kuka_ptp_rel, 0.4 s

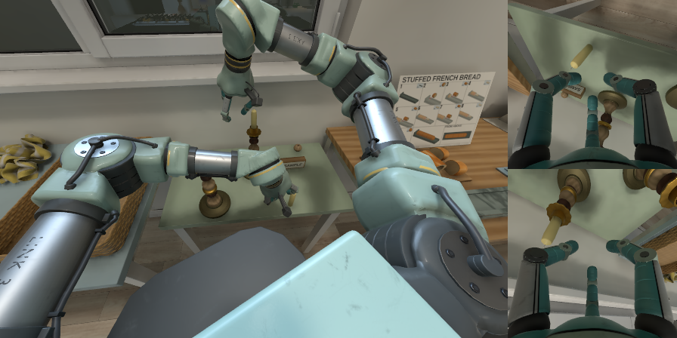R joints 100 42 -74 102 -139 124 127, 553 -219 1046, 35 1 -94, 33 93 13, 48, tips 0 -32 146, 28 16 147, -28 16 146. L joints 91 -17 -101 97 -133 72 -150, 342 -279 837, 17 -42 -89, -26 85 -45, 40, tips 0 28 147, 24 -14 147, -24 -14 146. Torso joints 283. Base. Head -29 48. Camera 95 -41 1317, 59 -32 -74, -48 -88 0

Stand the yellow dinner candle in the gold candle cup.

R: PTP_REL {A1 -0.12, A2 0.01, A3 -0.02, A4 0.13, A5 -0.26, A6 -0.26, A7 0.11}
L: PTP_REL {A1 -2.70, A2 -3.22, A3 -0.70, A4 -5.10, A5 0.62, A6 -3.23, A7 -1.80}
L: GRIP(40.1)
